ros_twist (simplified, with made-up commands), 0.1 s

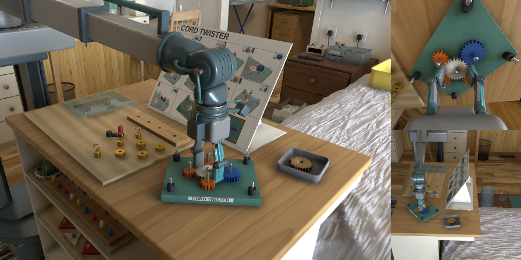R 955 70 36, 0 0 -100, 99 -11 0, 49. Base. Camera 1342 -390 430, -61 66 -44, 73 69 2

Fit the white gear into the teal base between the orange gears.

twist: {linear: {x: 0.000, y: 0.000, z: 0.000}, angular: {x: 0.00, y: 0.00, z: 0.00}}
gripper: {position: 0.064}
cmd_vel: {linear: {x: 0.000, y: 0.000}, angular: {z: 0.00}}
